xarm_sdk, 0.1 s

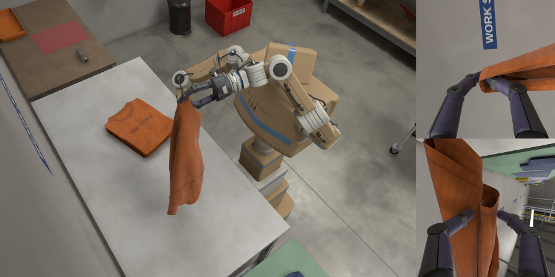R 490 7 239, 54 83 -14, -84 54 0, 39, tips 0 -28 146, 0 28 147. L 533 41 810, 94 -28 -17, -17 5 -98, 0, tips 0 4 145, 0 -7 148. Base. Camera 888 606 1558, -36 -45 -82, -80 60 3
right.set_servo_cartesian([489.7, 6.8, 238.9, -179.9, 81.9, -122.7])
right.set_gripper_position(264)
right.move_thumb(0.0, -28.2, 146.3)
right.move_index(0.0, 27.6, 146.6)
left.set_servo_cartesian([533.3, 40.8, 810.3, -100.1, 0.2, -106.8])
left.set_gripper_position(0)
left.move_thumb(0.0, 3.6, 145.0)
left.move_index(0.0, -6.9, 148.0)
base.move(0.0, 0.0, 0.0)

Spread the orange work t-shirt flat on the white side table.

right.set_servo_cartesian([489.3, 6.8, 238.9, -179.3, 81.8, -122.2])
right.move_thumb(0.0, -28.4, 146.3)
left.set_servo_cartesian([533.3, 40.7, 810.6, -100.0, 0.2, -106.8])
left.move_thumb(0.0, -27.1, 122.8)
left.move_index(0.0, 40.4, 108.5)
